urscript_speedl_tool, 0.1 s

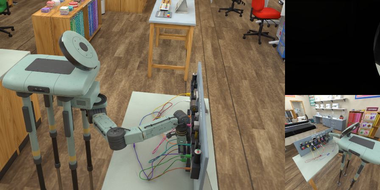R 270 1177 1320, 12 99 -2, -12 0 -99, 29. Base. Camera 1259, 2 52 86, 100 -3 0

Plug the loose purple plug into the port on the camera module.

speedl(in_tool([-0.106, 0.009, -0.113, 0.00, 0.00, 0.00]), a=5)
rq_move(193)
set_base([0.000, 0.000, 0.00])
